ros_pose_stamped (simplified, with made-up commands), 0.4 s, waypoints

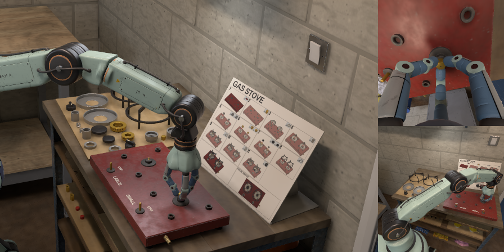R 479 -474 79, 0 0 -100, 69 -73 0, 11, tips 0 -14 146, 12 6 146, -11 6 146. Base. Camera -149 -1677 988, 42 79 -46, 90 -44 7
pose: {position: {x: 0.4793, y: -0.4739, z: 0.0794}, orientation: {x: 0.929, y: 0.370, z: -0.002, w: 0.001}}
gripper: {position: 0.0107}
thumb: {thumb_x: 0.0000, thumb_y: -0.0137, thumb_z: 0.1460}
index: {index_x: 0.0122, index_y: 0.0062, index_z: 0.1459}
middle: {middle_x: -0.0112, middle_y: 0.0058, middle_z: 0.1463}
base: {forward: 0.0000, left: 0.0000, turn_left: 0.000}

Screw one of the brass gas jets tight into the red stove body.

pose: {position: {x: 0.4803, y: -0.4736, z: 0.0799}, orientation: {x: 0.999, y: -0.046, z: 0.000, w: 0.000}}
gripper: {position: 0.0000}
thumb: {thumb_x: 0.0000, thumb_y: -0.0045, thumb_z: 0.1415}
index: {index_x: -0.0005, index_y: 0.0000, index_z: 0.1391}
middle: {middle_x: 0.0014, middle_y: -0.0009, middle_z: 0.1391}
base: {forward: 0.0000, left: 0.0001, turn_left: 0.000}
